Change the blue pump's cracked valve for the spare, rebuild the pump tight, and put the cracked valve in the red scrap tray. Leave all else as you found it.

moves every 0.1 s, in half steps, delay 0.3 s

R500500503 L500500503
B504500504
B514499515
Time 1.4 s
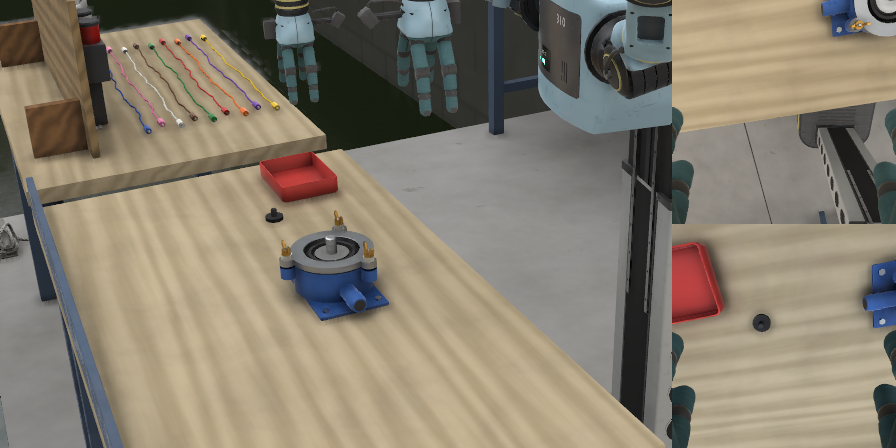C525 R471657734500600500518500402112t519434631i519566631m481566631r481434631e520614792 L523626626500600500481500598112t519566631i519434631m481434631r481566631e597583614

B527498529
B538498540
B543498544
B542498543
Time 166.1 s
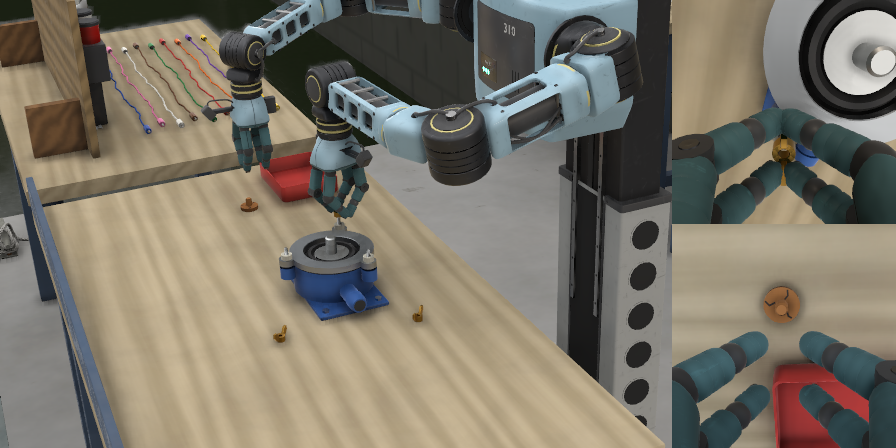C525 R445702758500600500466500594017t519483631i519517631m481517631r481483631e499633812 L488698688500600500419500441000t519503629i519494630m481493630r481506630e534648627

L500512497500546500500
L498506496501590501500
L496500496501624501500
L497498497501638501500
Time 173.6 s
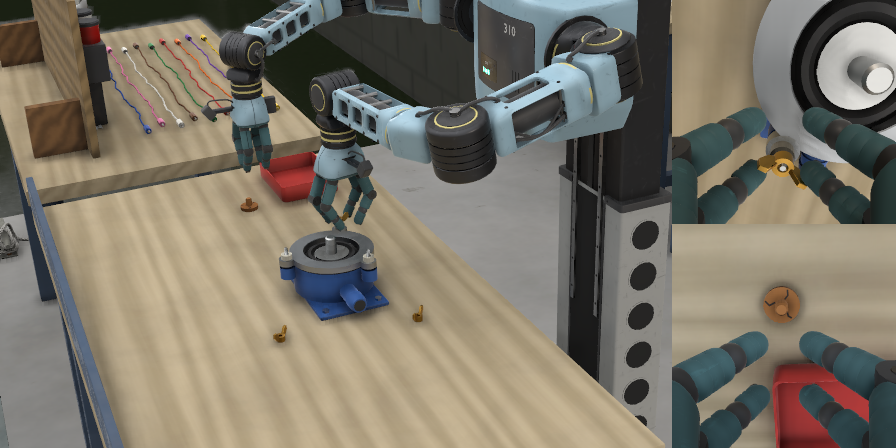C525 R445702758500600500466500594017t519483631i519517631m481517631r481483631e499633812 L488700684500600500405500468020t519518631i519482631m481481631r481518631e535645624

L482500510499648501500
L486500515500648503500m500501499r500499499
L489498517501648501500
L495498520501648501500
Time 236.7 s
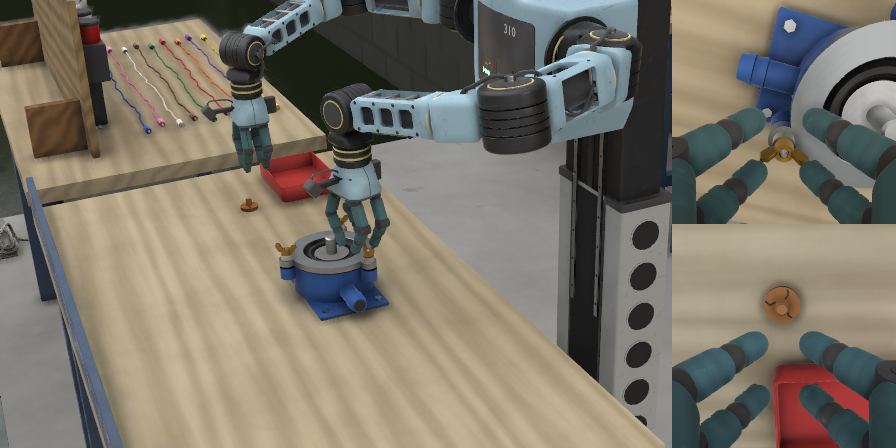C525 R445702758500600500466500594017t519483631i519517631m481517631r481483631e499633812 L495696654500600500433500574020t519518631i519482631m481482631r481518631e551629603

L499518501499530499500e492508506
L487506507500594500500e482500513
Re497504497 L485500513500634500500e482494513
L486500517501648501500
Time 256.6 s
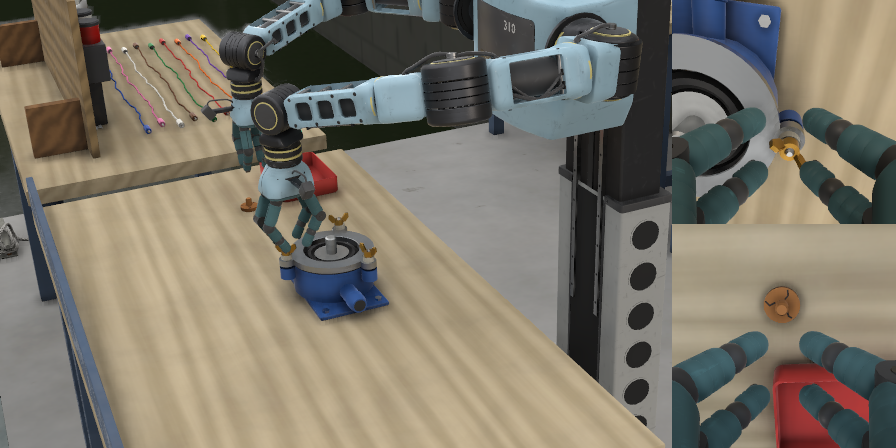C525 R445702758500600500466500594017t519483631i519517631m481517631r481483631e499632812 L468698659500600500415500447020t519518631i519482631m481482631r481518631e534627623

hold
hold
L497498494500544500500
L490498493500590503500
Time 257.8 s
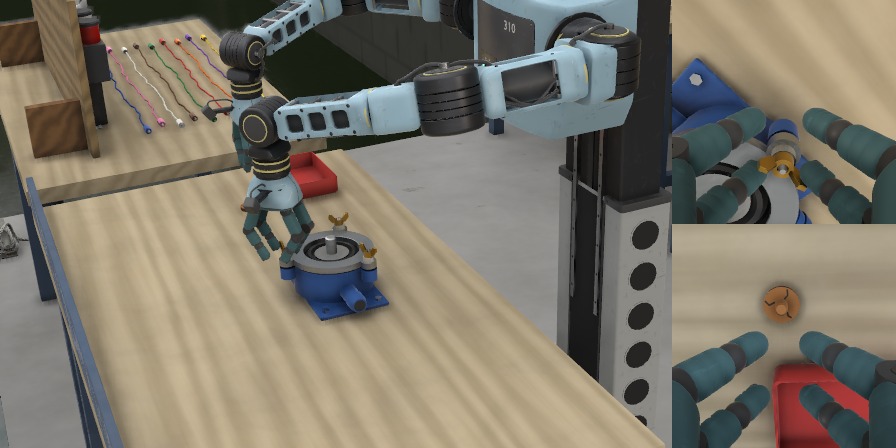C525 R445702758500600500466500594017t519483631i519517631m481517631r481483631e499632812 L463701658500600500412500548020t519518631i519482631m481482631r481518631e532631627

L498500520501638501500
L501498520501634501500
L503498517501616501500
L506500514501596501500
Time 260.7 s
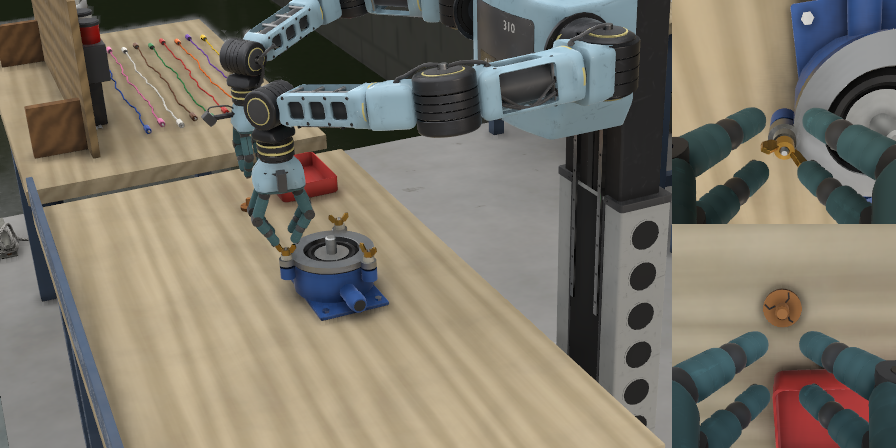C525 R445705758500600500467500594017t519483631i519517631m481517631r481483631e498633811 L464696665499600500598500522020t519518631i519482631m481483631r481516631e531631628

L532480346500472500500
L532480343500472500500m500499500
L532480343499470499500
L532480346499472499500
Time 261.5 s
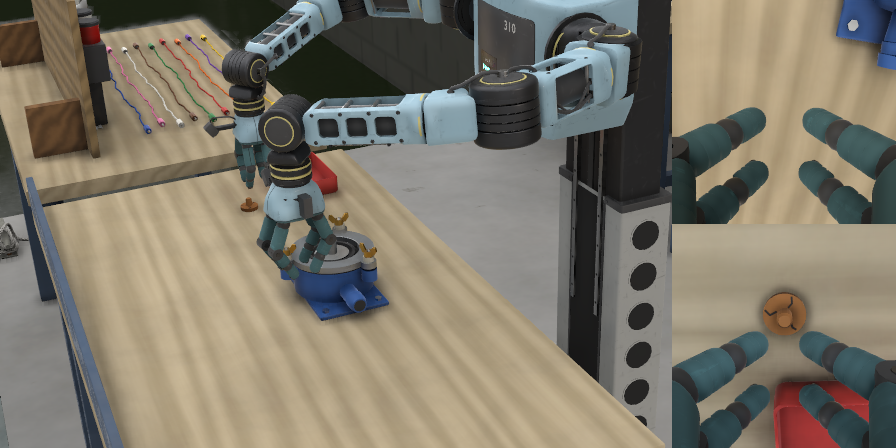C525 R446710757500600500466500594017t519483631i519517631m481517631r481483631e498635811 L474688618499600500587500550020t519518631i519482631m481482631r481517631e549628605

L517496423499486499500
R501500501 L511506453
L506516476
L504514493
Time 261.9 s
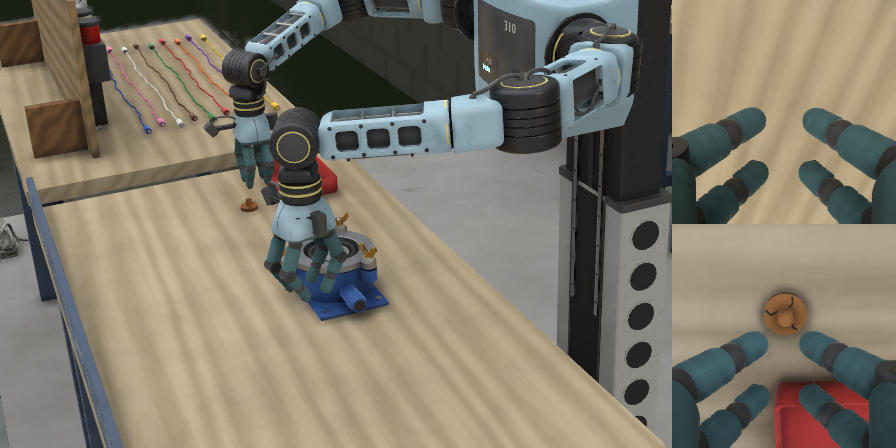C525 R446710757500600500466500594017t519483631i519517631m481517631r481483631e498635811 L478686597500600501579500561020t519518631i519482631m481482631r481517631e555628600

L503508500
hold
hold
hold
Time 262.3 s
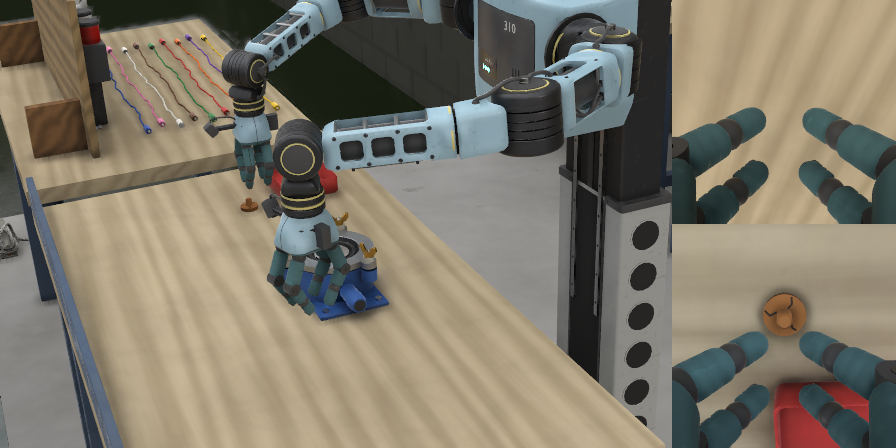C525 R446710757500600500466500594017t519483631i519517631m481517631r481483631e498635811 L478688594500600500578500562020t519518631i519482631m481482631r481517631e555629600

hold
hold
R503498497 L501500501
hold
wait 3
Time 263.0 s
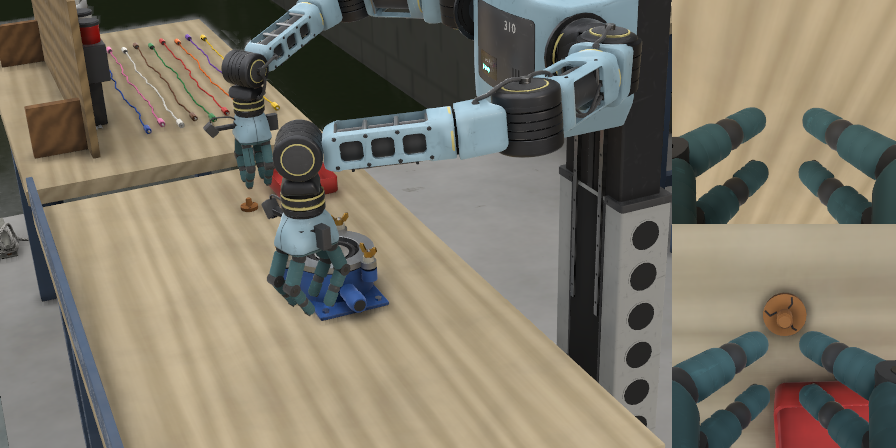C525 R446710757500600500466500594017t519483631i519517631m481517631r481483631e498635810 L478689594500600500578500562020t519518631i519482631m481482631r481517631e555629600

R501512501
R501526501
R501542501
R500548503
R501544501
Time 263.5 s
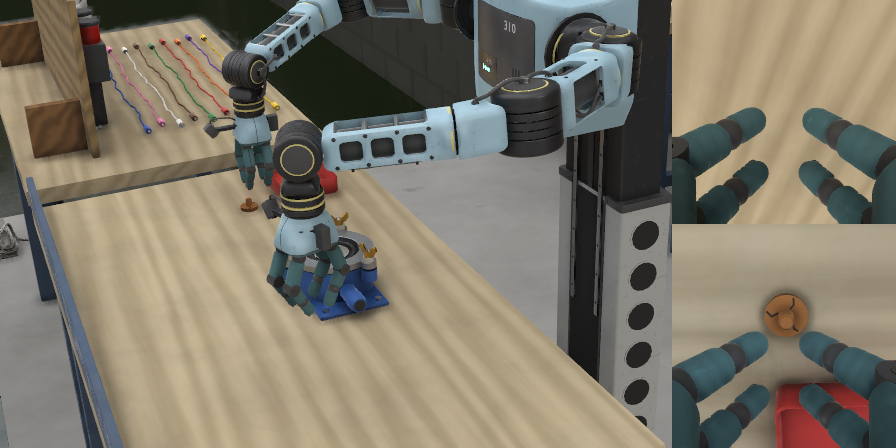C525 R446711757500600500466500594017t519483631i519517631m481517631r481483631e498635810 L478689594500600500578500562020t519518631i519482631m481482631r481517631e555629600

R501532501
R504518501
hold
hold
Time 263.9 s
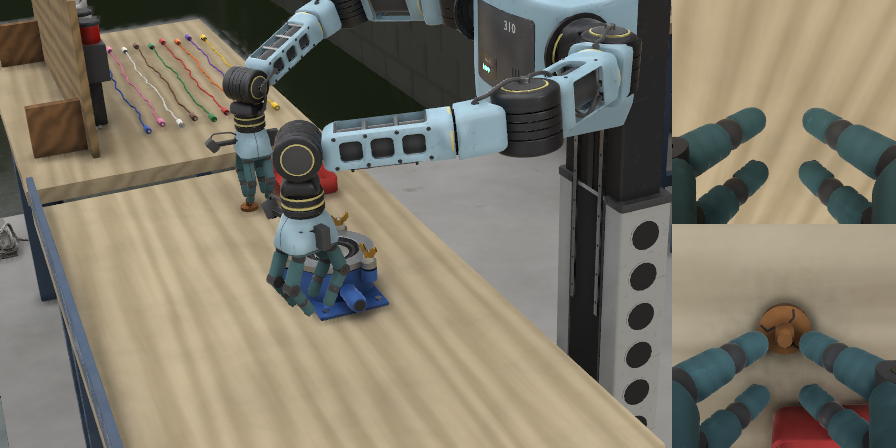C525 R445719757500600500466500594017t519483631i519517631m481517631r481483631e497637809 L478689594500600500578500562020t519518631i519482631m481482631r481517631e555629600

hold
hold
Rt500506500i500495500m500495500r500506500
hold
Rt500506500m500495500
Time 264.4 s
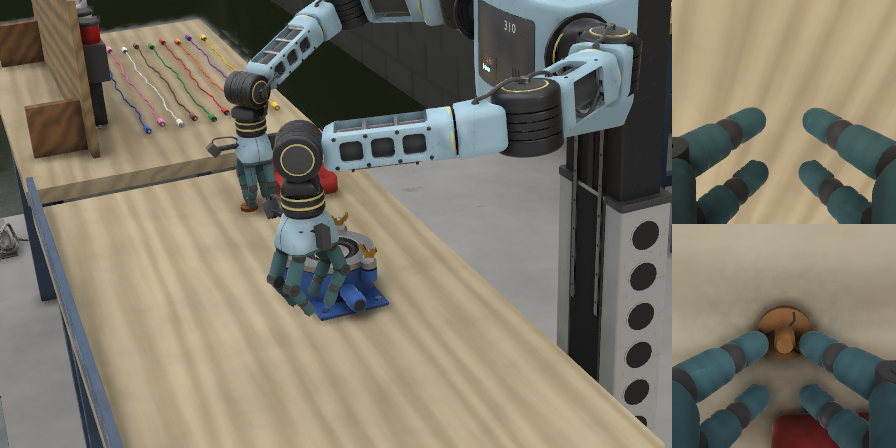C525 R446720757500600500466500594017t519483631i519517631m481517631r481483631e497638809 L478689594500600500578500562020t519518631i519482631m481482631r481517631e555629600

Rt500502500m500495500r500506500
Rt500501499i500500499m500495500r500506500
Rm500495500r500506500
Rm500495500r500505500
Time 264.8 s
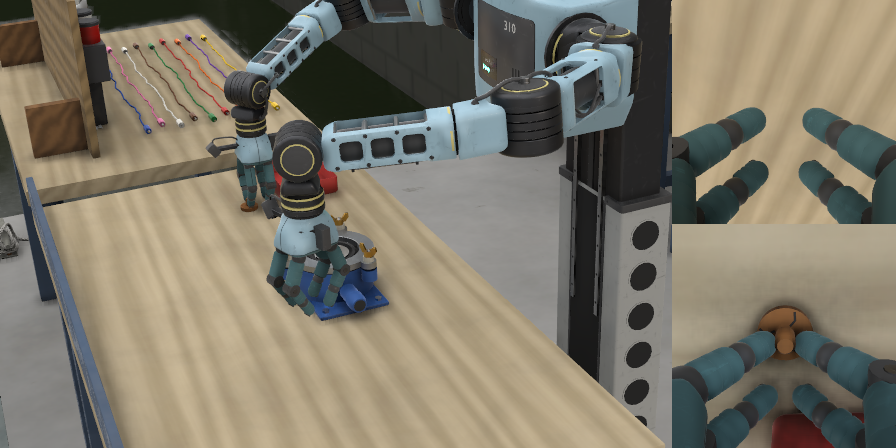C525 R446720757500600500466500594009t519488632i519514631m481512631r481489631e497638809 L478689594500600500578500562020t519518631i519482631m481482631r481517631e555629600

Ri500499500m500499500r500501500
Rt500506498i500491497m500493496r500508496
Rt500510496i500484494m500486493r500515492
Rt500513494i500480491m500482490r500519489
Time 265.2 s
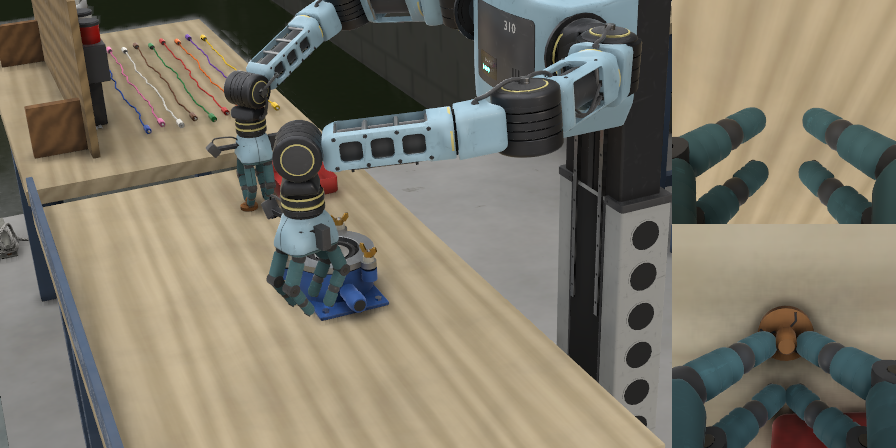C525 R446720757500600500466500594010t519489631i519515631m481508631r481494632e497638809 L478689594500600500578500562020t519518631i519482631m481482631r481517631e555629600

hold
hold
hold
R500492500
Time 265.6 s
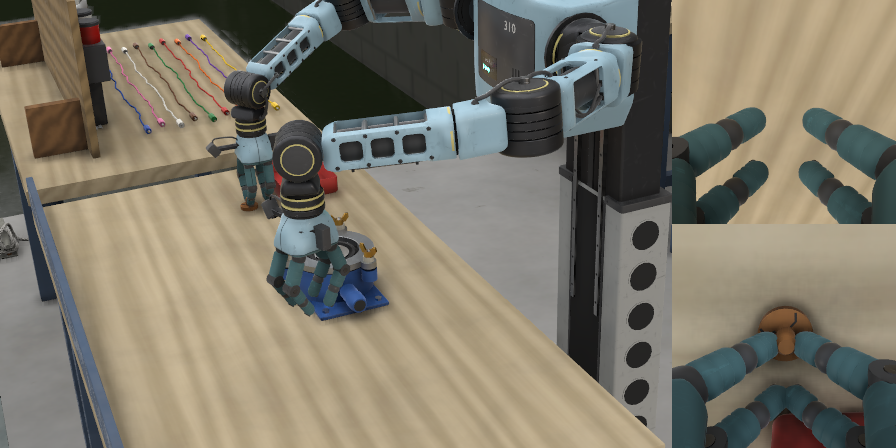C525 R446720757500600500466500594006t519490630i519513631m481506630r481496631e497638809 L478689594500600500578500562020t519518631i519482631m481482631r481517631e555629600

R500482500
R501468501
R506452503
R516444518
R532446539
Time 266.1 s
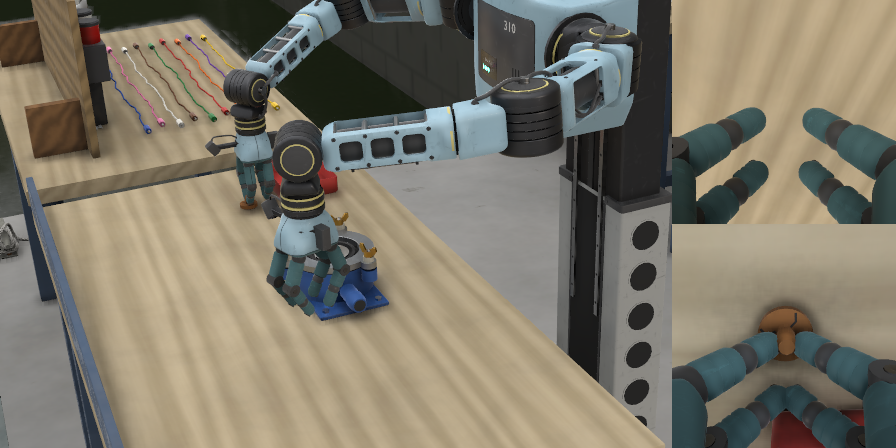C525 R445718757500600500466500594006t519491630i519513631m481506630r481496631e497638809 L478689594500600500578500562020t519518631i519482631m481482631r481517631e555629600

R549458562
R560474579
R565486586
R563494581
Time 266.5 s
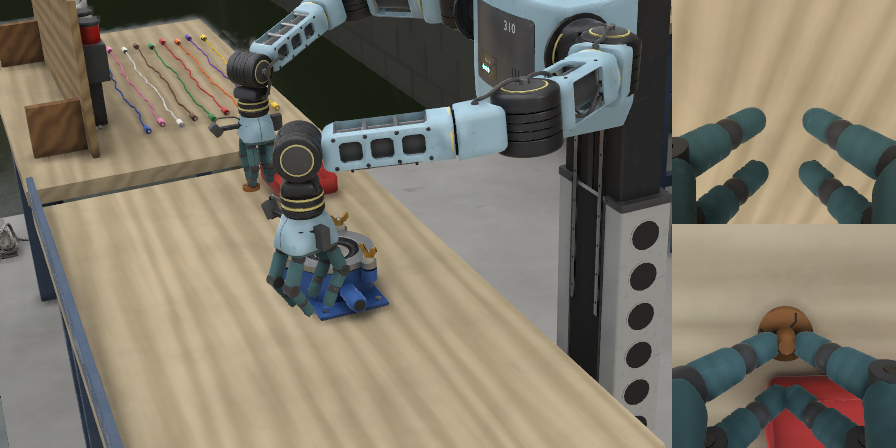C525 R448710761499600500466500594006t519491630i519513631m481506630r481496631e500635813 L478689594500600500578500562020t519518631i519482631m481482631r481517631e555629600

R555498570
R547500558
R535500544
R526502530
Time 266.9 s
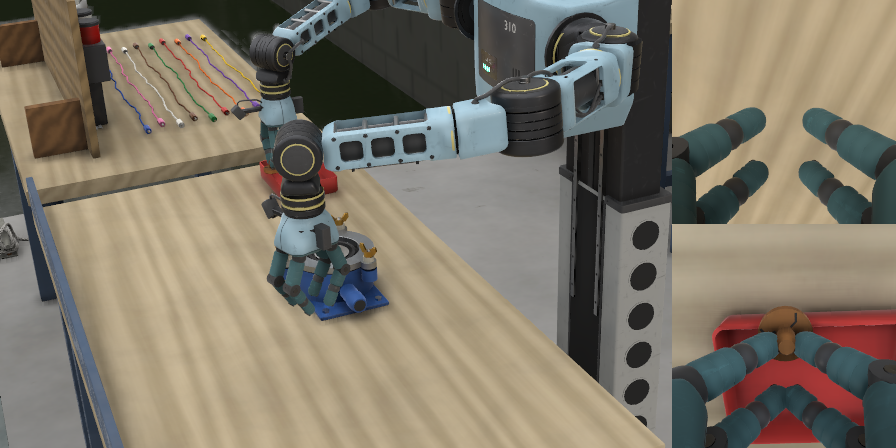C525 R458708775499600500467500594006t519491630i519513631m481506630r481496631e512633824 L478689594500600500578500562020t519518631i519482631m481482631r481517631e555629600

R516502518
hold
R503500503501500499500
hold
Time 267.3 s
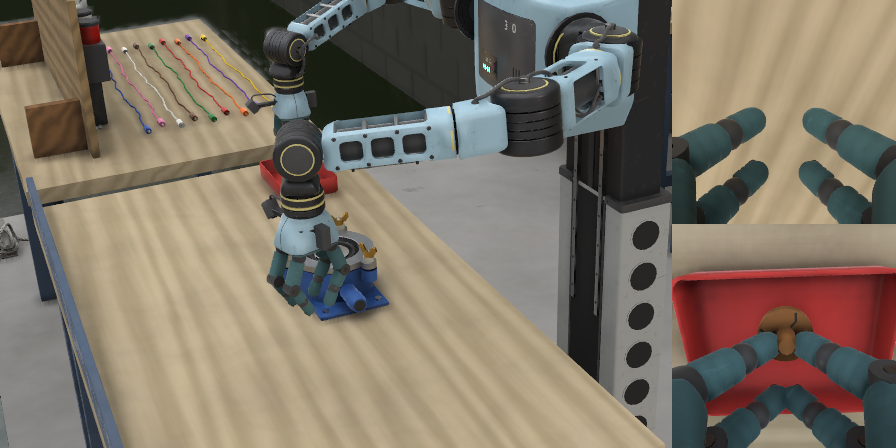C525 R464708782500600500466500594006t519491630i519513631m481506630r481496631e521632829 L478689594500600500578500562020t519518631i519482631m481482631r481517631e555629600

hold
hold
R504512498
R503526497499500501500
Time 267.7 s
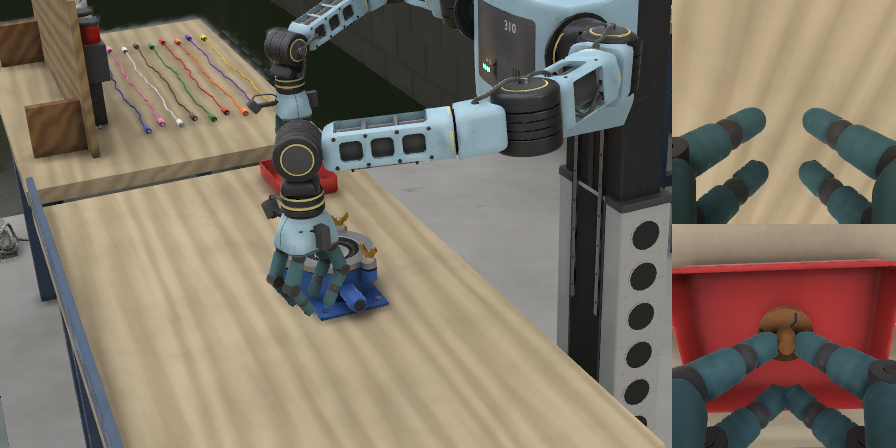C525 R464708783500600500466500594006t519491630i519513631m481506630r481496631e522632829 L478689594500600500578500562020t519518631i519482631m481482631r481517631e555629600

R503542497
R501550499
R503546500
R503536500
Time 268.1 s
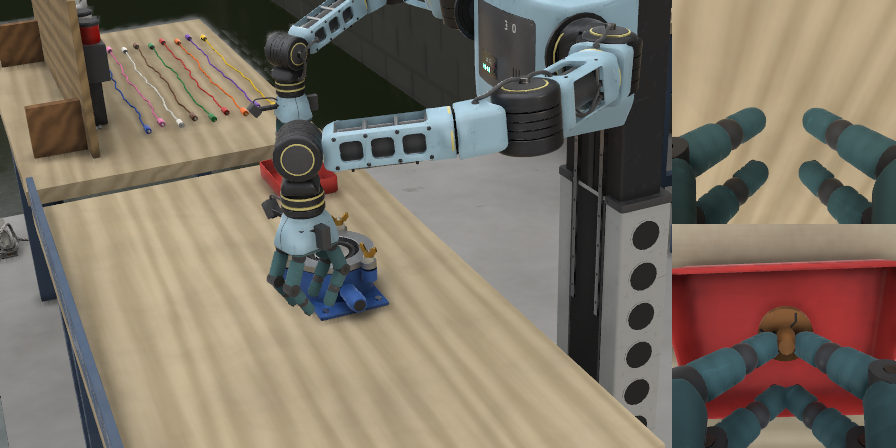C525 R464712783500600500467500594006t519491630i519513631m481506630r481496631e521633829 L478689594500600500578500562020t519518631i519482631m481482631r481517631e555629600

R503520500
hold
R503502500
hold
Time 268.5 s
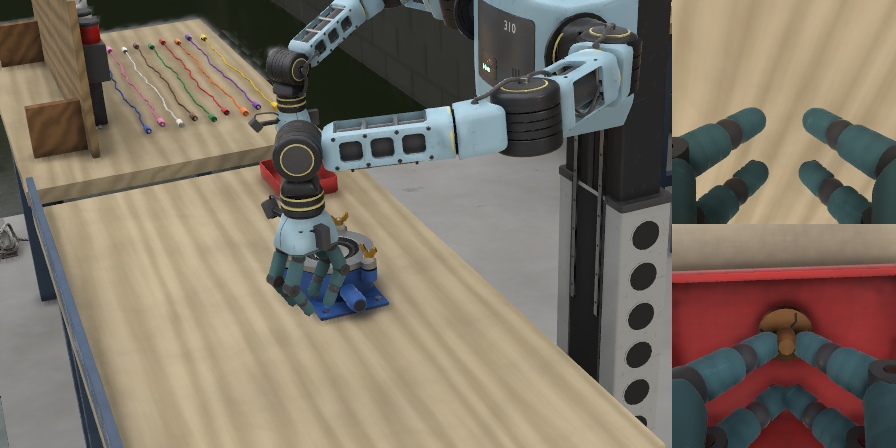C525 R464719783500600500466500594006t519491630i519513631m481506630r481496631e519634828 L478689594500600500578500562020t519518631i519482631m481482631r481517631e555629600

hold
Rt500506498i500490496m500491496r500509496
Rt501500500i500500499m500499500r500499500
Rt500498500i500502500m500502500r500498500
R501494499t500496500i500504500m500504500r500496500
R501484499t499489500i500510500m500512500r500486500
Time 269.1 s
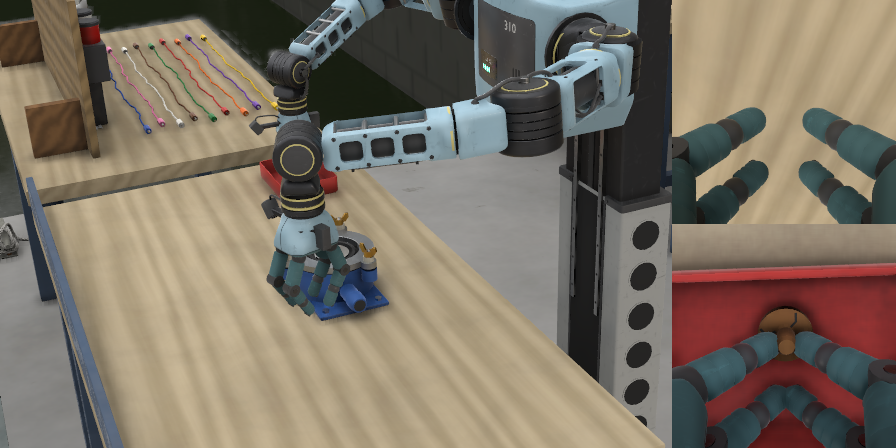C525 R465719783500600500467500594006t519490630i519513631m481507630r481496631e519634828 L478689594500600500578500562020t519518631i519482631m481482631r481517631e555629600

R503470500t500477500i500522500m500524500r500475500
R504452504t500482500i500516500r500477500
R506434508i500509500
R506416514
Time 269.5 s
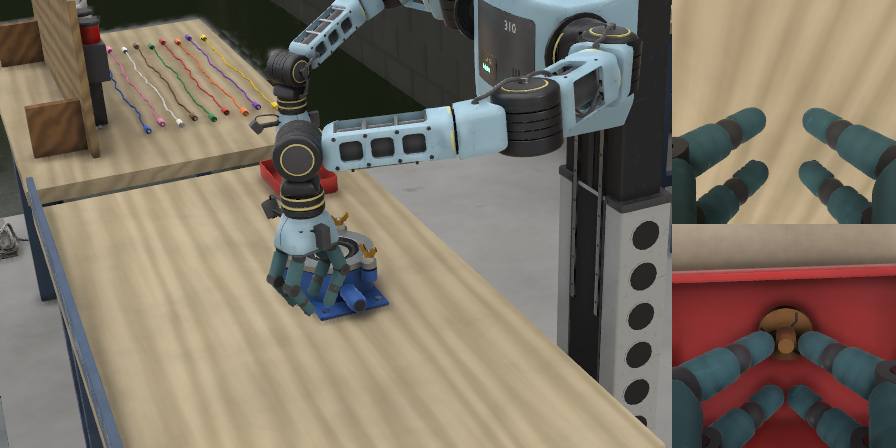C525 R464718782500600500467500594022t518482631i519520631m481514631r481486631e519633828 L478689594500600500578500562020t519518631i519482631m481482631r481517631e555629600

R508404518m500503500
R508404521
R508410521
R506424517e514500505
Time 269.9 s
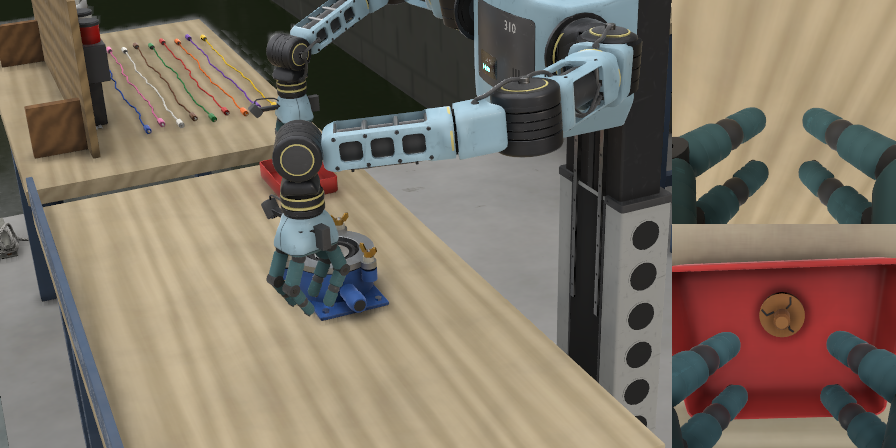C525 R465707784499600500467500594049t519467631i519532631m481532631r481468631e524631831 L478689594500600500578500562020t519518631i519482631m481482631r481517631e555629600

R506438514e510504504 Le497494500
R505454510
R504466507
R504482504
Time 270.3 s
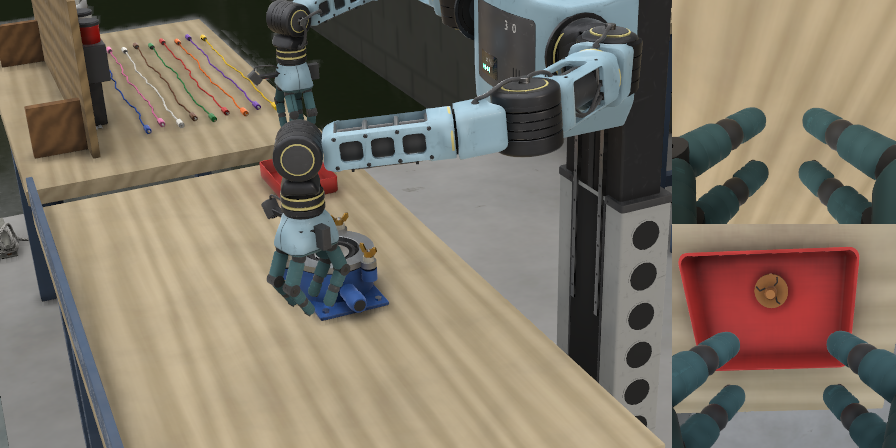C525 R466692787499600500467500594049t519467631i519532631m481533631r481467631e529631832 L478689594500600500578500562020t519518631i519482631m481482631r481517631e555629600

hold
R503496500
hold
hold
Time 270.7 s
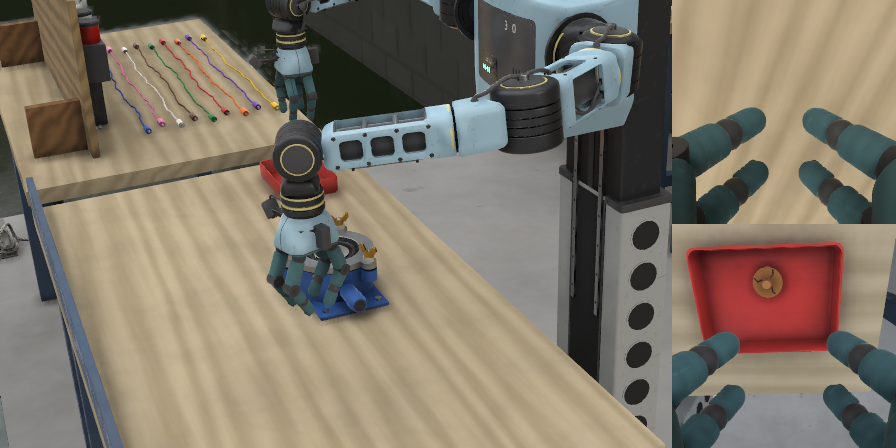C525 R466687789500600500467500594049t519467631i519532631m481533631r481467631e530631833 L478689594500600500578500562020t519518631i519482631m481482631r481517631e555628600

hold
hold
hold
hold
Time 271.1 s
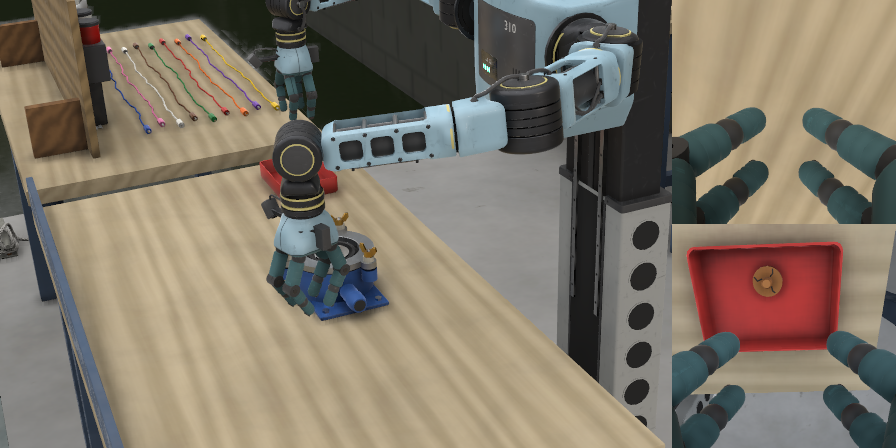C525 R466687789500600500467500594049t519467631i519532631m481533631r481467631e530631833 L478689594500600500578500562020t519518631i519482631m481482631r481517631e555628600

hold
hold
hold
hold
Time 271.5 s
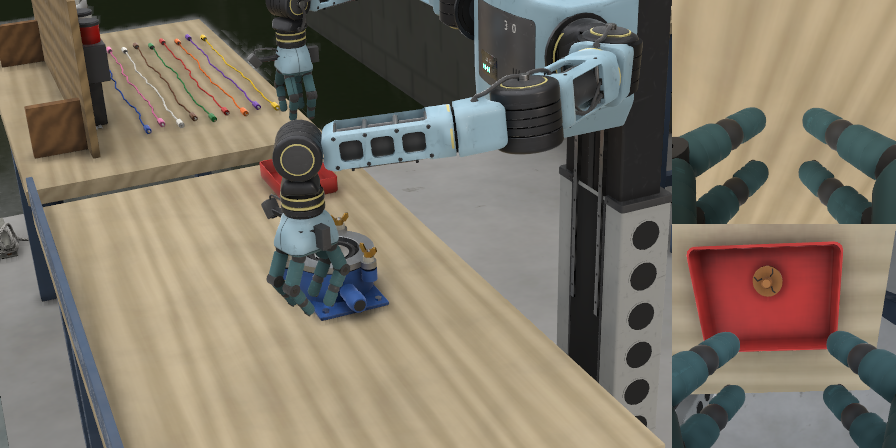C525 R466687789500600500467500594049t519467631i519532631m481533631r481467631e529631833 L478689594500600500578500562020t519518631i519482631m481482631r481517631e555628600

done
